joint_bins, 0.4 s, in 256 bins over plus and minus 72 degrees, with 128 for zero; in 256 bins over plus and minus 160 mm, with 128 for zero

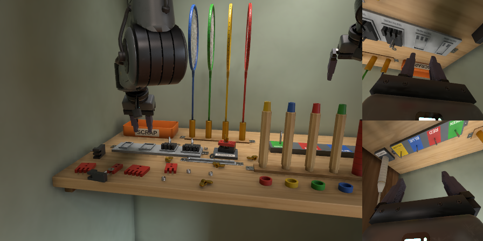R joints -2 19 0 123 -68 -78 88, 460 -256 268, 57 -8 -82, 16 99 2, 94. L joints -11 -9 29 100 -18 -59 -7, 423 374 85, 47 5 -88, -10 100 0, 38. Torso joints 535. Base. Camera -450 80 318, 96 18 -22, 19 -98 1

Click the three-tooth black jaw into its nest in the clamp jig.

128 128 128 128 128 128 128 255 126 130 159 126 90 139 138 102 128 128 128 128
